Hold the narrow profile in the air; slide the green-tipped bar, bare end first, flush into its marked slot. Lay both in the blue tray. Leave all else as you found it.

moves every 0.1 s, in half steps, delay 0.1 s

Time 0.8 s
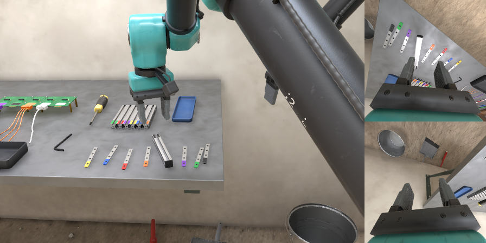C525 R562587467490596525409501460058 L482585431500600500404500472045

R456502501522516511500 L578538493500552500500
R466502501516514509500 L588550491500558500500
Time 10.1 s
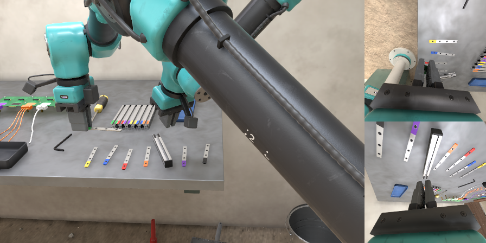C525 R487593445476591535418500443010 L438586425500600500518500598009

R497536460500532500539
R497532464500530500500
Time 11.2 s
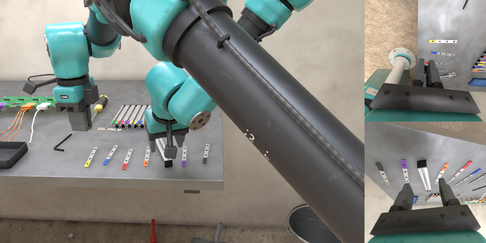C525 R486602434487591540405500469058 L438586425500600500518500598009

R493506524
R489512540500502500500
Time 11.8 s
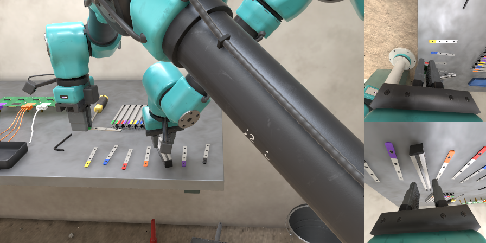C525 R483606445488591540404500471031 L438586425500600500518500598009

R495528518
R496520510
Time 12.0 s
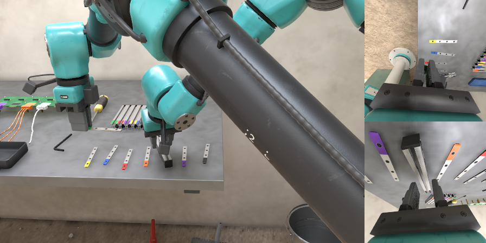C525 R481609448488591540404500471031 L438586425500600500518500598009

R498512506
R500508502
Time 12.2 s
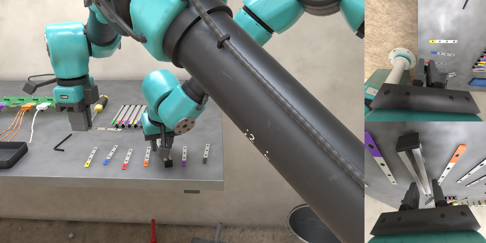C525 R481611450488591540404500471031 L438586425500600500518500598009

hold
hold
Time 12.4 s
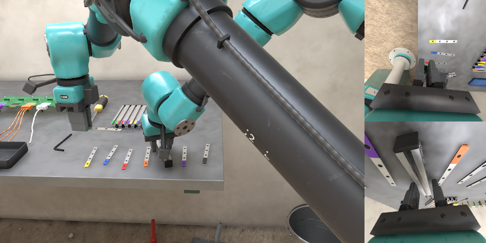C525 R481612450488591540404500471031 L438586425500600500518500598009

hold
R500500500500500500469
hold
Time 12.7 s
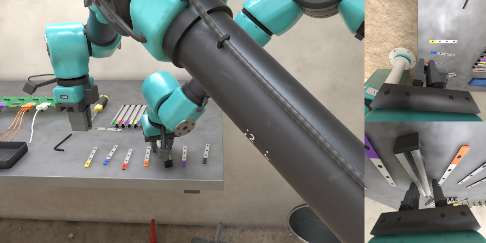C525 R481612450488591540404500471031 L438586425500600500518500598009

hold
hold
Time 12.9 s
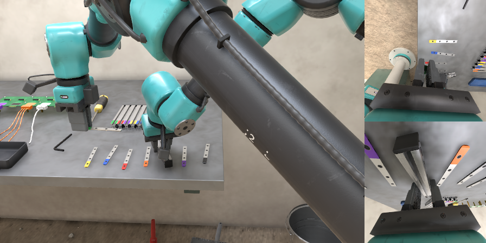C525 R481612450488591540404500471020 L438586425500600500518500598009

hold
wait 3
R500484500
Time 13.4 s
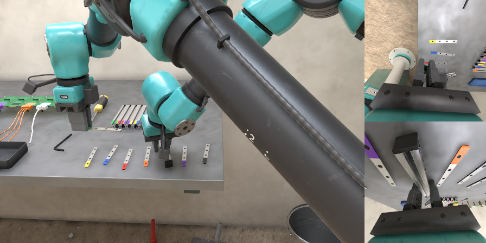C525 R481612450488591540404500471020 L438586425500600500518500598009

R500464500 L500500502
R502434500500498500500 L506498512
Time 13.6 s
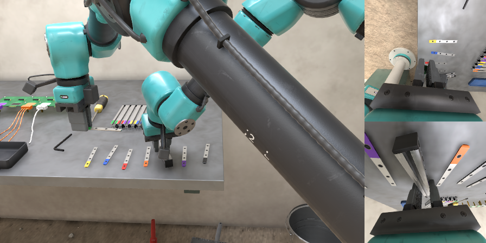C525 R481611450488591540404500471020 L438586425500600500518500598009

R506414496500490500500 L511496526
R518420487500468500500 L521492547
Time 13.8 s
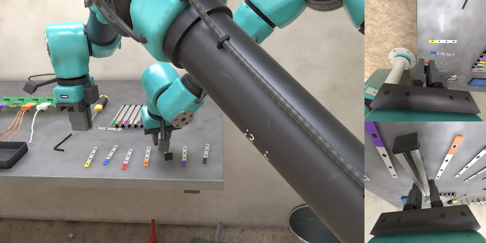C525 R481605450487591540405500470020 L439586426500600500518500598009

R533440479500444500500 L528490567
R541464475498434500500 L541488583
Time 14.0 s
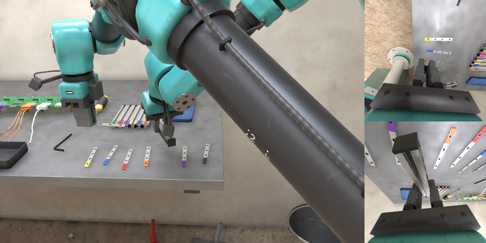C525 R483595448483590539408500460020 L440585431500600500518500598009

R543480473498430500500 L551490586
R541490473498432500500 L558496558
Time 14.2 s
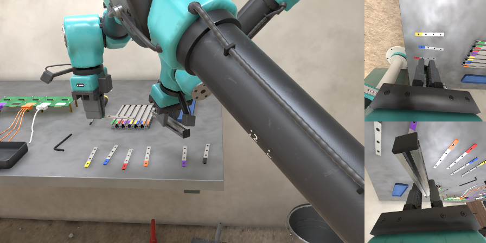C525 R487591446474590534421500438020 L445584440500600500518500598009

R541492473498436500500 L559502528
R537494477500444500500 L546504509
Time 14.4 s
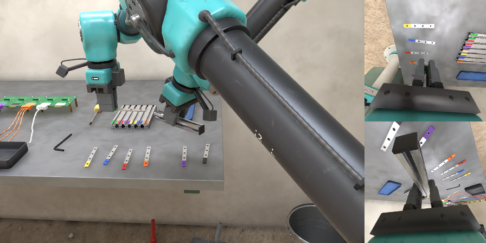C525 R492589443466591526440500420020 L451583447500600499518500598009

R531494481500452498500 L532504501
R525494483500460498500 L520502497
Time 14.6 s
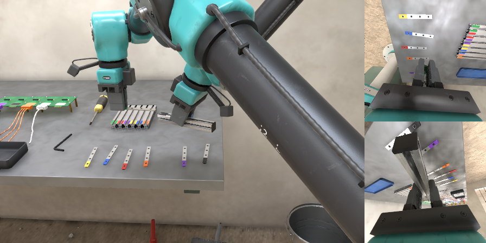C525 R496589440461590518458500409020 L457584448500600500518500598009

R519496485500470498500 L512502496
R514498490500480500500
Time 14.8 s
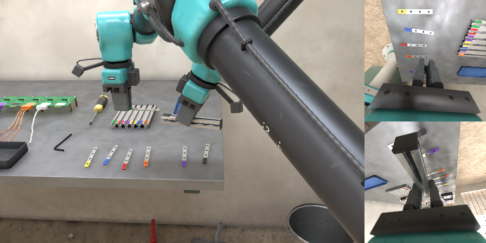C525 R499588438459591512473500404020 L459584448500600500518500598009

R506498494498490500500
hold
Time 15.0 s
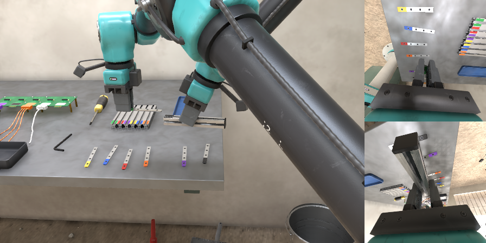C525 R500588437458590508481500402020 L460584448500600500518500598009

hold
hold
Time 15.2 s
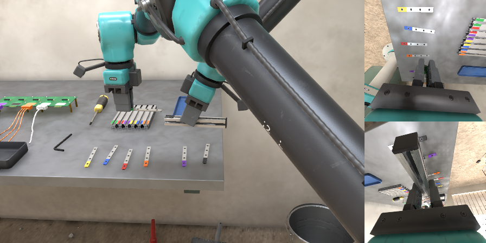C525 R500588437458591507482499402020 L460584448500600500518500598009

hold
L498506496
L496514490
